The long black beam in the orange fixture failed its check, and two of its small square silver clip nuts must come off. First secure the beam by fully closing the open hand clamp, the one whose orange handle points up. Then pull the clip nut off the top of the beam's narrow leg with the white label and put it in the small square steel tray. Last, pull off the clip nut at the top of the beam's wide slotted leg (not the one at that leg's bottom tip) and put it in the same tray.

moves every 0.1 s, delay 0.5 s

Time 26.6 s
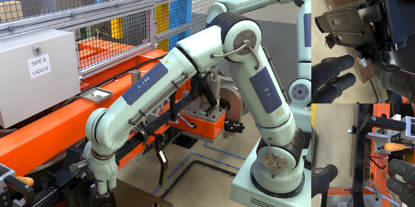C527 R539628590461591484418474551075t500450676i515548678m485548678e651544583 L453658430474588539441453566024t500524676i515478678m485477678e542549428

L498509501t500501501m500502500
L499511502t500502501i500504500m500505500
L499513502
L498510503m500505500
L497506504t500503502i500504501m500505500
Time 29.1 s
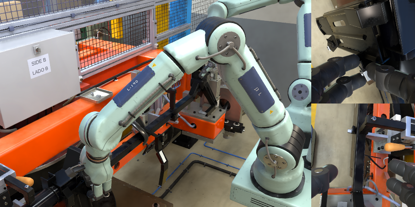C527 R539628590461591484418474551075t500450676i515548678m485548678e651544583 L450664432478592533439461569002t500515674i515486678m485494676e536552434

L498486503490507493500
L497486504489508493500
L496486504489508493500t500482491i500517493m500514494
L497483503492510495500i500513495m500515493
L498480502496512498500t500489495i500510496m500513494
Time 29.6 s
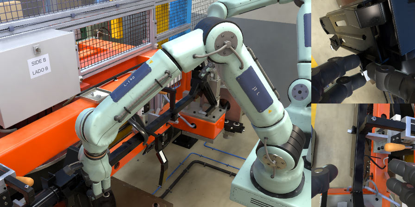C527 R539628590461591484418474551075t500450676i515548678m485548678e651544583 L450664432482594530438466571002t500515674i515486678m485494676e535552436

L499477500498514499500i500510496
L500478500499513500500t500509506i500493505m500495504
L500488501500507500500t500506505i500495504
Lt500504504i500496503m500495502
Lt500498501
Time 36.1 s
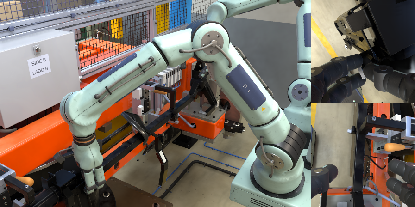C527 R539628590461591484418474551075t500450676i515548678m485548678e651544583 L449660432496599515445485582000t500511672i515490677m485493677e530556445

L500476502500513500500t500493498i500506498m500512495
L502476511500513503500t500491496i500507497m500513494
L504477523499513506500t500489495i500508496m500515493
L504478535499514508500t500492497i500506497m500512494
L502480543499515508500m500513494
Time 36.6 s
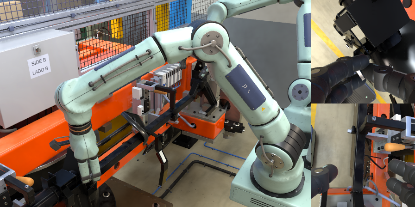C527 R539628590461591484418474551075t500450676i515548678m485548678e651544583 L449653433500599513460488591000t500511673i515500674m485494677e530555444

L499485549499515508500
L498489552499515509500t500491497
L497492554499514509500
L496495553499513508500
L494497553499513507500
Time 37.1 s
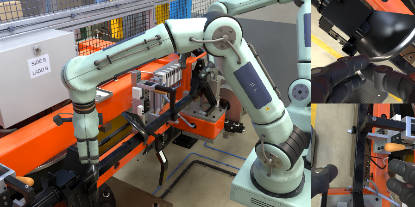C527 R539628590461591484418474551075t500450676i515548678m485548678e651544583 L450641441495599513484487598000t500511673i515500675m485494677e538550443

L493498553500512507500
L494499554500512508500
L495500554500512508500t500490496i500508497m500515494
L496501554500513508500t500488494i500510495m500517492
L496502553500513508500t500485493i500512494m500519491
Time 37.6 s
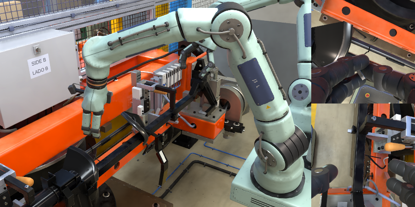C527 R539628590461591484418474551075t500450676i515548678m485548678e651544583 L447635468483598513512489599000t500511673i515500675m485494678e544546448

L496502553500513508500t500484492m500520490
L496503553499513509500i500512494
L497504553499514509500
L498505553500514509500
L498506553500514509500
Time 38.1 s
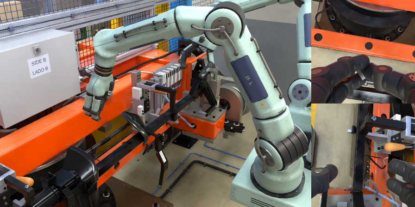C527 R539628590461591484418474551075t500450676i515548678m485548678e651544583 L444635497474595516536494593000t500511674i515500675m485494678e543548458

L499507553500514509500
L499507553500514509500
L499508552500515509500
L498509552500515509500
L496510551500514509500
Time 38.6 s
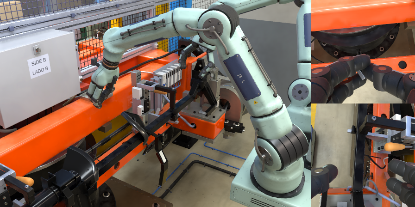C527 R539628590461591484418474551075t500450676i515548678m485548678e651544583 L441637526465591522558503582000t500511673i515501675m485494678e542551470

L495512551500514509500
L494512551500514509500
L492513548500513508500
L491513543500512508500
L491511534500509506500
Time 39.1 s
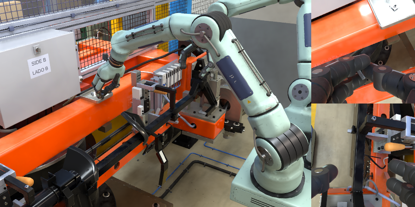C527 R539628590461591484418474551075t500450676i515548678m485548678e651544583 L440641554458585531576514563000t500511673i515501675m485494678e539558483

L492508524500506504500
L495504512501503503500
Lt500489495i500508496m500517492
L500499500t500491497i500507497m500515493
hold
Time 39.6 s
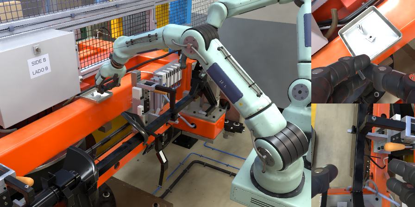C527 R539628590461591484418474551075t500450676i515548678m485548678e651544583 L436647580455580540586527543000t500511673i515501675m485494678e532571496

hold
L494502502499503501500
L487504505498506503500
L481510508497507504500
L480513510496508505500
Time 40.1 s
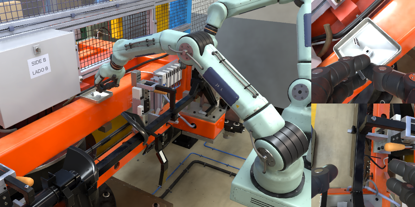C527 R539628590461591484418474551075t500450676i515548678m485548678e651544583 L434649587454578543587531539000t500511674i515501675m485494678e530576499

L483516509497506505500
L487517507498504503500t500493497i500505497m500512495
L493515504499503502500t500497499i500502499m500504498
L496511502t500501500i500499500m500499500
L499505501
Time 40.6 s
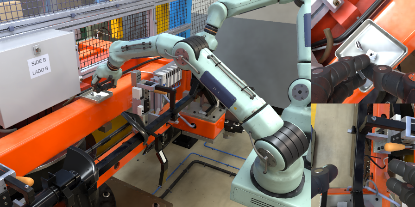C527 R539628590461591484418474551075t500450676i515548678m485548678e651544583 L429652589454577543588535532000t500511674i515501676m485494678e526582500

L500501500t500501500i500499500m500500499
L500498500t500501500i500499500m500500499
Lt500503500i500497500m500498499
L501498500t500508501i500490501m500492500
Lt500509501i500485501m500488499
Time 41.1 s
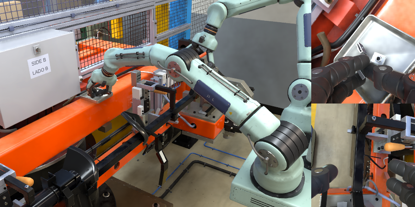C527 R539628590461591484418474551075t500450676i515548678m485548678e651544583 L423659592453577544588540523000t500512674i515500676m485492679e521593503

Li500486502m500491500
Lt500503501m500496500
Lt500500501
L501494499t500499501i500498500m500501500
L503482497t500498500
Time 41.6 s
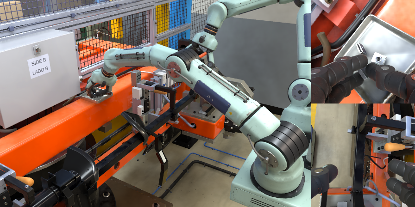C527 R539628590461591484418474551075t500450676i515548678m485548678e651544583 L423659592453577544588540523002t500516675i515496676m485489678e521593503

L508469493t500503500i500494500m500495500
L515460487t500508500i500490500m500491500
L521457482t500511500i500488500m500489500
L525458477t500511500i500488500m500489500
L527463475t500508500i500491500m500491500
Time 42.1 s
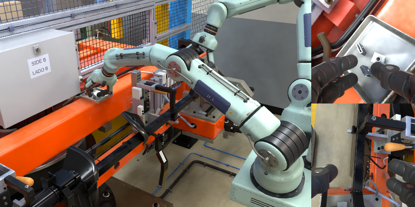C527 R539628590461591484418474551075t500450676i515548678m485548678e651544583 L423658592453577544588540523018t500522676i515483678m485481678e521592503

L528468474
L524475478
L518483483
L511491490
L505497495
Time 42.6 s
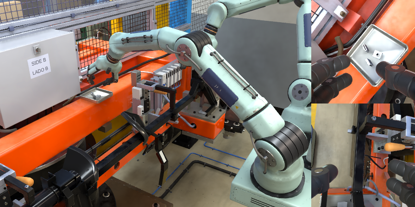C527 R539628590461591484418474551075t500450676i515548678m485548678e651544583 L432639585453576544588541524040t500532676i515470678m485470678e530573495

hold
hold
hold
hold
hold
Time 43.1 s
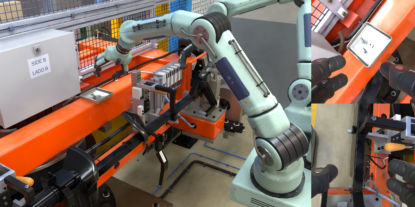C527 R539628590461591484418474551075t500450676i515548678m485548678e651544583 L443627575453576544588541524050t500537677i515465678m485465678e539558484

hold
hold
hold
hold
hold
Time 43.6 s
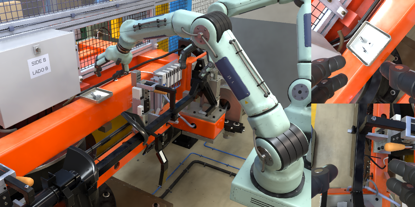C527 R539628590461591484418474551075t500450676i515548678m485548678e651544583 L443627575453577544588540523050t500537677i515465678m485465678e540558484

hold
hold
hold
hold
hold
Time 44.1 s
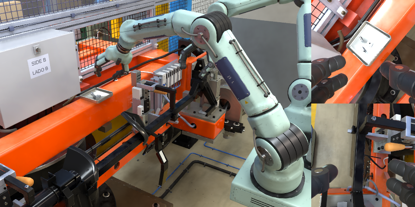C527 R539628590461591484418474551075t500450676i515548678m485548678e651544583 L443627575453577544588540523050t500537677i515465678m485465678e540558484

done
